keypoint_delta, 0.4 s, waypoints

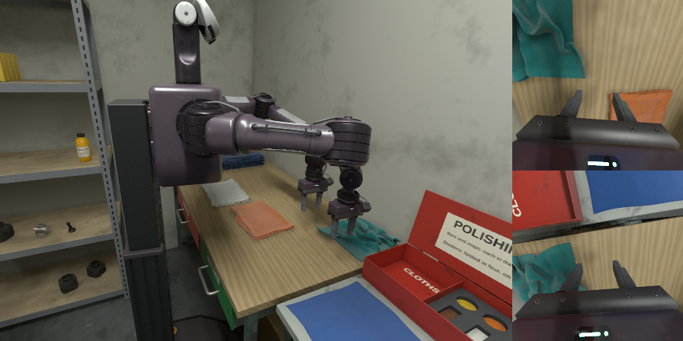R 308 503 777, 0 100 -1, -93 0 -36, 56. L 236 503 963, 0 100 0, -93 0 -36, 57. Base. Camera 1441, 1 34 94, 100 -3 0

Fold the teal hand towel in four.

R558522522494499505507500498 L546522505501499497498499504 B500500500
